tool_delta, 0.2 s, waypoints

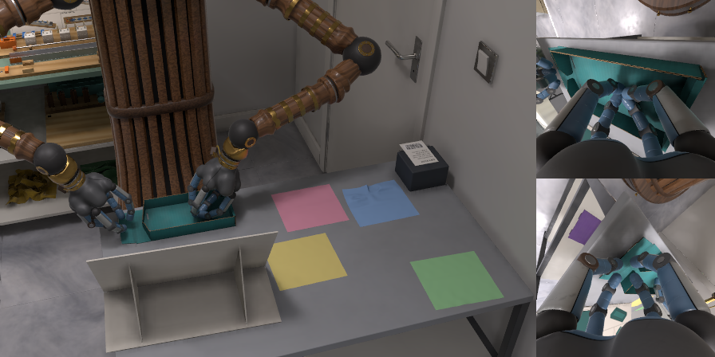R -420 1262 1392, 49 86 13, 84 -50 21, 25, tips 0 -20 177, 25 0 179, 0 25 179, -25 0 179. L -204 1282 1451, -46 88 -13, 42 35 84, 0, tips 0 4 171, 14 -2 177, 4 -14 177, -9 -7 173. Base. Camera 1296, 0 62 78, 100 1 0

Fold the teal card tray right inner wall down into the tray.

R499497510500500500504t500496502i500500500m500500500r500500500 L494506514498499500500t500503503i487502493m496513492r505507498 B500500500
